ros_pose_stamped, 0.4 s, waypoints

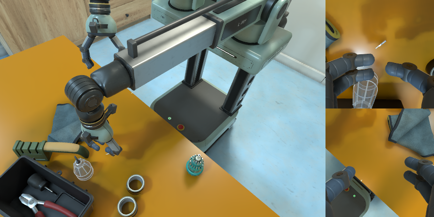R 585 -45 183, 30 30 -90, 71 -71 0, 74, tips 0 -46 146, 12 45 147, -12 45 147. L 740 138 55, 0 0 -100, -28 96 0, 14, tips 0 16 130, 12 -15 131, -12 -15 131. Camera 846 456 629, -47 -42 -78, -71 71 5
right_pose: {position: {x: 0.5848, y: -0.0453, z: 0.1828}, orientation: {x: -0.901, y: -0.374, z: -0.202, w: 0.083}}
right_gripper: {position: 0.0741}
right_thumb: {thumb_x: 0.0000, thumb_y: -0.0463, thumb_z: 0.1457}
right_index: {index_x: 0.0115, index_y: 0.0449, index_z: 0.1466}
right_middle: {middle_x: -0.0115, middle_y: 0.0449, middle_z: 0.1466}
left_pose: {position: {x: 0.7402, y: 0.1384, z: 0.0553}, orientation: {x: -0.142, y: 0.990, z: -0.001, w: 0.000}}
left_gripper: {position: 0.0141}
left_thumb: {thumb_x: 0.0000, thumb_y: 0.0163, thumb_z: 0.1295}
left_index: {index_x: 0.0115, index_y: -0.0150, index_z: 0.1308}
left_middle: {middle_x: -0.0115, middle_y: -0.0150, middle_z: 0.1308}

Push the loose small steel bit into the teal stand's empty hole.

right_pose: {position: {x: 0.5846, y: -0.0452, z: 0.1829}, orientation: {x: -0.901, y: -0.374, z: -0.202, w: 0.083}}
right_gripper: {position: 0.0742}
right_thumb: {thumb_x: 0.0000, thumb_y: -0.0468, thumb_z: 0.1458}
right_index: {index_x: 0.0115, index_y: 0.0457, index_z: 0.1468}
right_middle: {middle_x: -0.0115, middle_y: 0.0457, middle_z: 0.1468}
left_pose: {position: {x: 0.7361, y: 0.1374, z: 0.0338}, orientation: {x: -0.142, y: 0.990, z: -0.001, w: 0.000}}
left_gripper: {position: 0.0122}
left_thumb: {thumb_x: 0.0000, thumb_y: 0.0153, thumb_z: 0.1295}
left_index: {index_x: 0.0115, index_y: -0.0139, index_z: 0.1308}
left_middle: {middle_x: -0.0115, middle_y: -0.0140, middle_z: 0.1308}
